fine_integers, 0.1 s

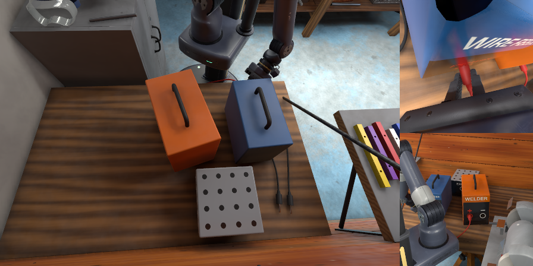R 248 298 79, 69 -22 -69, 45 -62 65, 20. Base. Camera 773 354 732, -36 -18 -91, -50 87 3
24785,29842,7949,23048,9579,8105,2039,0,0,0

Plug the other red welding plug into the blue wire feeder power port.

24754,29812,7900,23039,9522,8255,3339,4,6,0
